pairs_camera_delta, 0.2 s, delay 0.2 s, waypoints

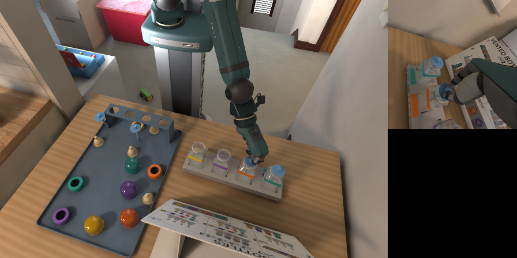R 188 96 760, 0 61 79, 41 72 -55, 2, tips 15 35 124, 16 59 126, 7 45 62. Base. Camera 812, 2 -60 -80

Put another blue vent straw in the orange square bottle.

position x=-1 y=+2 z=+4 rotation rx=-0.1 ry=+0.1 rz=-0.1 grip=+6 thumb thumb_x=+0 thumb_y=-4 thumb_z=+0 index index_x=+0 index_y=+4 index_z=+0 middle middle_x=+0 middle_y=+0 middle_z=+0 | base forward=+0 left=+0 turn_left=+0.0
